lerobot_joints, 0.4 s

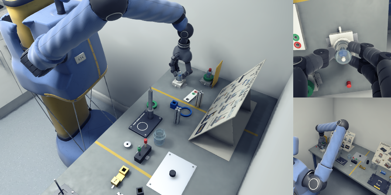R joints 131 2 -119 103 -55 35 33, 659 159 74, -1 0 -100, -93 37 1, 21, tips 0 -23 176, 15 20 178, -15 21 178. Torso joints 457. Base. Camera 956 -851 899, -32 64 -70, 90 44 -1
{"j1.pos": 131.1, "j2.pos": 2.2, "j3.pos": -118.5, "j4.pos": 103.0, "j5.pos": -54.9, "j6.pos": 34.6, "j7.pos": 32.9, "grip.pos": 14, "thumb_x.pos": 0.0, "thumb_y.pos": -22.7, "thumb_z.pos": 176.3, "index_x.pos": 15.2, "index_y.pos": 19.7, "index_z.pos": 178.0, "middle_x.pos": -15.2, "middle_y.pos": 21.4, "middle_z.pos": 177.8, "t1.pos": 457.2, "forward.pos": 0.0, "left.pos": 0.0, "turn_left.pos": 0.0}

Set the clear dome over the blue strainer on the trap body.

{"j1.pos": 131.1, "j2.pos": 2.1, "j3.pos": -118.5, "j4.pos": 103.0, "j5.pos": -54.9, "j6.pos": 34.6, "j7.pos": 32.9, "grip.pos": 22, "thumb_x.pos": 0.0, "thumb_y.pos": -30.6, "thumb_z.pos": 176.5, "index_x.pos": 15.2, "index_y.pos": 28.8, "index_z.pos": 178.1, "middle_x.pos": -15.2, "middle_y.pos": 28.8, "middle_z.pos": 177.9, "t1.pos": 457.2, "forward.pos": 0.0, "left.pos": 0.0, "turn_left.pos": 0.0}
